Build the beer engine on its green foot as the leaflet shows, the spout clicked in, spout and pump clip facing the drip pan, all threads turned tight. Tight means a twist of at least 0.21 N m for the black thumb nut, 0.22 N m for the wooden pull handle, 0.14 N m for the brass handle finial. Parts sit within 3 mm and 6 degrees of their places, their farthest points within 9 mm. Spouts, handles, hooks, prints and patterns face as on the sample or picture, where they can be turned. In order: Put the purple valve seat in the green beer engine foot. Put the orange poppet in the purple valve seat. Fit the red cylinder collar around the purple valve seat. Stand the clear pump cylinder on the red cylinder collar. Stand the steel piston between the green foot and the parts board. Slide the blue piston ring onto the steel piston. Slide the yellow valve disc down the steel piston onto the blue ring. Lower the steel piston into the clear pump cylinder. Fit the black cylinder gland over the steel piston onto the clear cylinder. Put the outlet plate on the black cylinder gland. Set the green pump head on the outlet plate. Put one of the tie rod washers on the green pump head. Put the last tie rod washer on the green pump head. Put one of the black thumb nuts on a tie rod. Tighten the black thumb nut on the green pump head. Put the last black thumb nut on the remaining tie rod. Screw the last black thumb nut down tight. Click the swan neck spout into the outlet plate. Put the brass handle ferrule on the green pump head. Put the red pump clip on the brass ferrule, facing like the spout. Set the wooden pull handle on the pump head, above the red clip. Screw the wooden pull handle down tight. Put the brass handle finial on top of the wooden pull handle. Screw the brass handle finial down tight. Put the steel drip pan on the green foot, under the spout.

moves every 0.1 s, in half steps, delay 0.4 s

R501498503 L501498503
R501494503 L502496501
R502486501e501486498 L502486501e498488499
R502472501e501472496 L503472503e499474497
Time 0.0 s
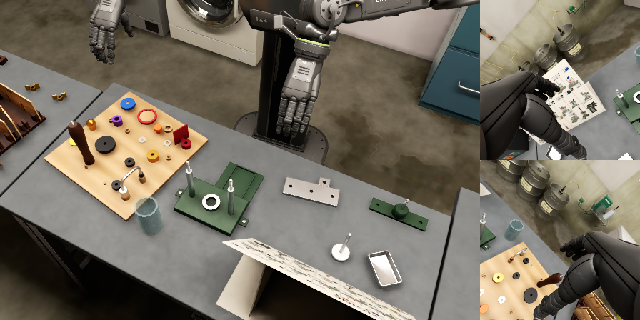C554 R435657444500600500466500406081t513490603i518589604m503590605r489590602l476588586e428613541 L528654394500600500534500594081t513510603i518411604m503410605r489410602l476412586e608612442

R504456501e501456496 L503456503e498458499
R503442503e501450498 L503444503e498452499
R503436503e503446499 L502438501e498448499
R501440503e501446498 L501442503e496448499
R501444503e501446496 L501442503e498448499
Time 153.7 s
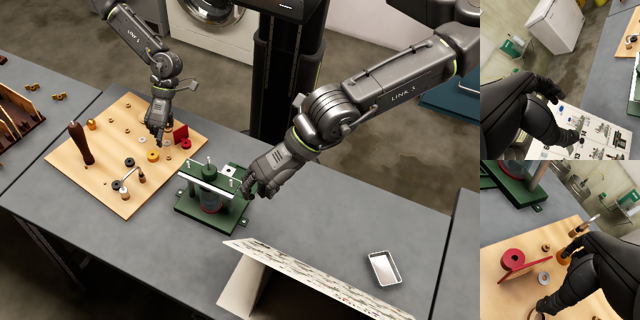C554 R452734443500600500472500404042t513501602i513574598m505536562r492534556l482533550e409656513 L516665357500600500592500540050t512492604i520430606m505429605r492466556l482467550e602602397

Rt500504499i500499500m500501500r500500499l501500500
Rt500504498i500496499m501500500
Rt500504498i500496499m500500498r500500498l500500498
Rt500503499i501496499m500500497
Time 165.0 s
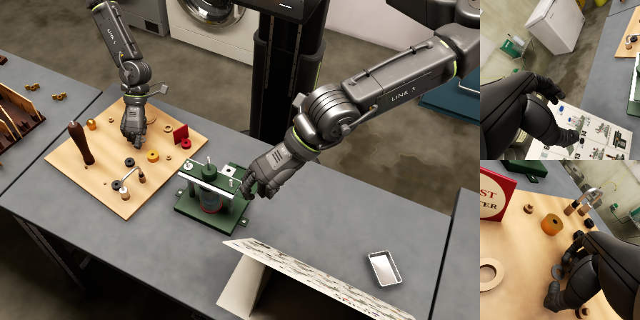C554 R433743445500600500489500401018t514518591i514561591m505536562r491534556l482532550e407651519 L516665357500600500592500540050t512492604i520430606m505429605r492466556l482467550e603603397

Rt500503500i500495500
Rt500503500i500495500
Ri500497500
Rt500501499i500498499m500500499r500500499
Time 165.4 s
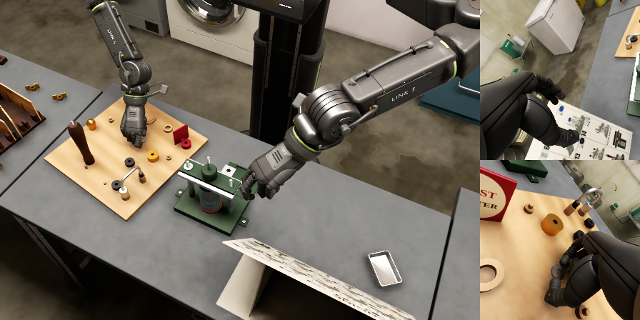C554 R433743445500600500489500401011t514522591i514555591m505536562r491534556l482532550e407651519 L516665357500600500592500540050t512492604i520430606m505429605r492466556l482467550e603603397

Rt501503498i501497498m500500497r500500497l501501498
R502492501
R504478499t501504499i501495499m500500497l501500498
R518458491m500500497r500500498l500500498
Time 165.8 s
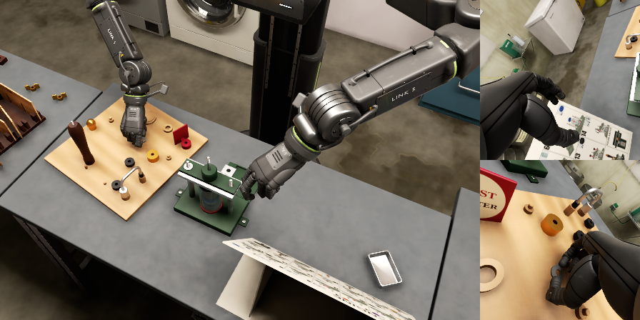C554 R433743445500600500489500401008t514523591i515552592m505536562r491534556l482532550e407651519 L516665357500600500592500540050t512492604i520430606m505429605r492466556l482467550e603603397

R535440482r500500498
R561430467m500500497r500500498l500500498
R581428457
R592428449t499504498r500501498l500501498
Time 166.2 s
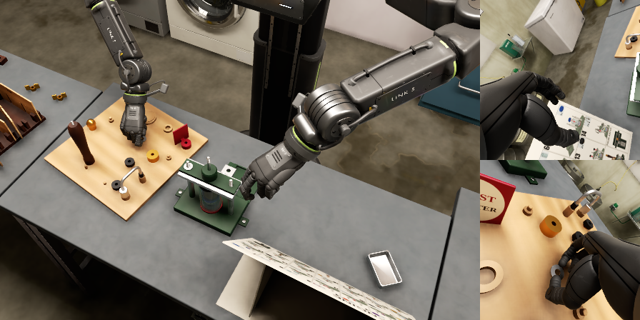C554 R434741445500600500489500401008t515524591i515552592m505536559r491534553l483533547e407651519 L516665357500600500592500540050t512492604i520430606m505429605r492466556l482467550e603603397

R595430446m500501499e509520432
R595430444e513520420
R596432442e520524412
R596432442498500499500t501504498m500500499r500501499e526524405
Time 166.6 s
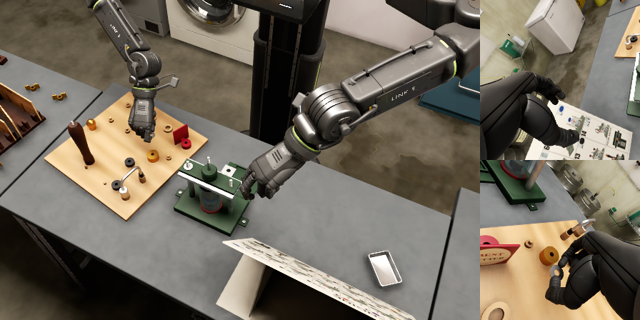C554 R446728438500600500489500401008t515524591i515552592m505536555r492534550l482533545e407650514 L516665357500600500592500540050t512492604i520430606m505429605r492466556l482467550e603603397

R595432440e534522400
R593432437e540516393
R592432437e547512391
R590432434e550492384
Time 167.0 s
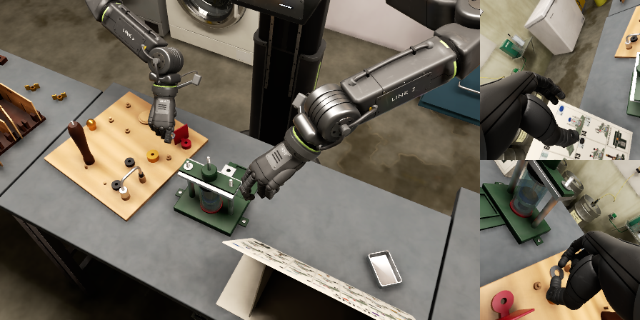C554 R463717427500600500489500401008t514524591i515552592m505537554r492535549l482534544e410654500 L516665357500600500592500540050t512492604i520430606m505429605r492466556l482467550e603603397

R589432432e551464373
R584432428e552432370
R581434425e558410371
R574444414e565400382
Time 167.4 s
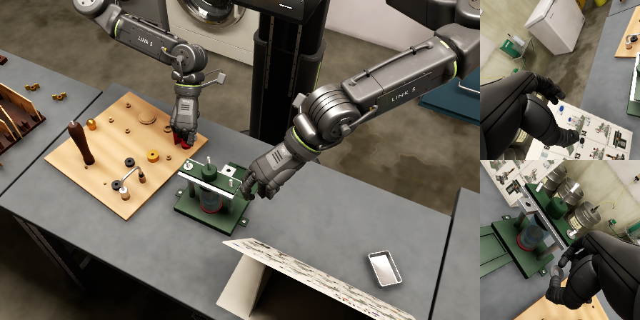C554 R479705416500600500489500401008t515524591i515552592m505537554r492535549l482534544e417656481 L516665357500600500592500540050t512492604i520430606m505429605r492466556l482467550e603603397

R565460407e571400397
R547494404e569428421
R529528410
R511548434
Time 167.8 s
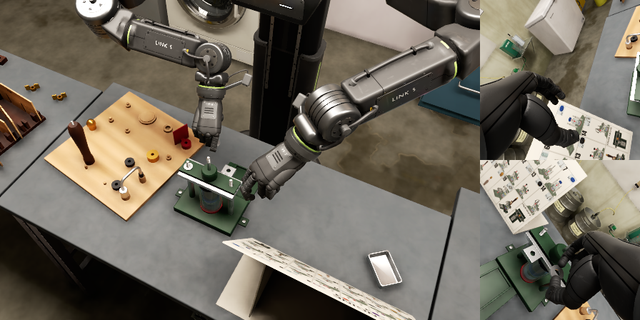C554 R491695405500600500489500401008t515524591i515552592m505537554r492535549l482534544e424647464 L516665357500600500592500540050t512492604i520430606m505429605r492466556l482467550e603603397

R500552460
R497536484
hold
hold
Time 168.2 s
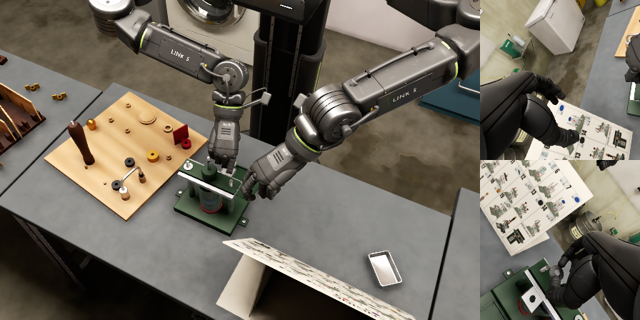C554 R500695388500600500489500401008t515524591i515552592m505537554r492535549l482534544e436634449 L517665357500600500592500540050t512492604i520430606m505429605r492466556l482467550e603603397

R499502504
hold
hold
hold
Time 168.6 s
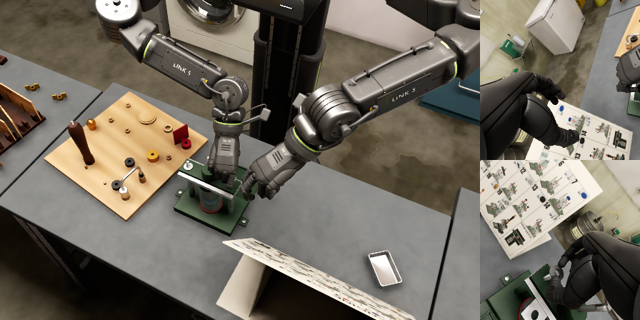C554 R500701384500600500489500401008t515524591i515552592m505537554r492535549l482534544e439638448 L516665357500600500592500540050t512492604i520430606m505429605r492466556l482467550e603603397

hold
R499498504
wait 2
R497500503
hold
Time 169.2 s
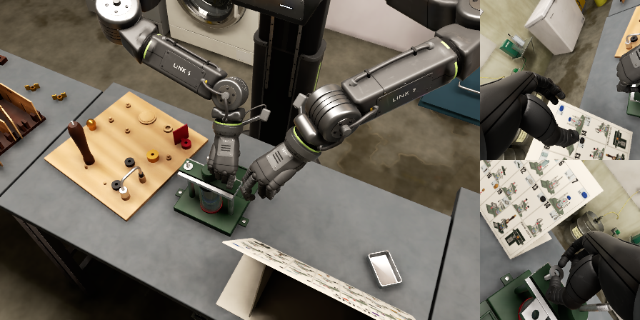C554 R499701384500600500489500401008t515524591i515552592m505537554r492535549l482534544e439638448 L516665357500600500592500540050t512492604i520430606m505429605r492466556l482467550e603603397

R497504501
R497506501
R499506502
R499508504
R499510504
R499510502
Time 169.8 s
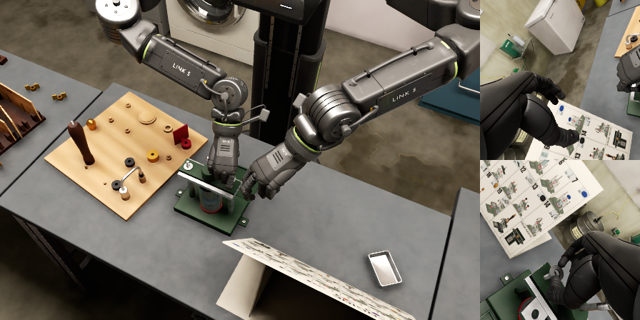C554 R499702384500600500489500401008t515524591i515552592m505537554r492535549l482534544e439639448 L516665357500600500592500540050t512492604i520430606m505429605r492466556l482467550e603603397

R499508502
hold
hold
hold
